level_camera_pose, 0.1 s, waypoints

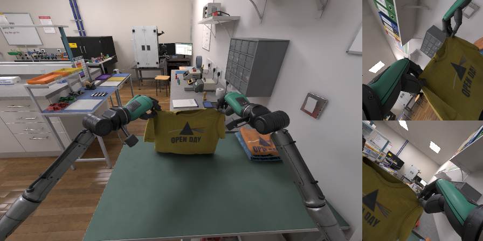R 159 266 520, -21 71 67, -21 -70 68, 0, tips 16 48 121, 22 59 125, 4 56 124, -12 54 122, -27 56 109. L -99 274 504, 29 66 69, -56 70 -43, 0, tips 15 -46 121, 21 -57 125, 4 -55 124, -12 -51 121, -28 -54 110. Base. Head -3 30. Camera 1453, 0 52 85, 100 0 0
R540567380479571567479430568000t500500500i500500500m500500500r500500500l500500500 L475569376529566569444570457000t500500500i500500500m500500500r500500500l500500500 B500500500 E500500

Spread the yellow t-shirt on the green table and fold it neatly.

R540570376480571568480429568000t501516492i498485494m501497498 L475572372529566569444571457000t503482491i498514494m501505497 E500499
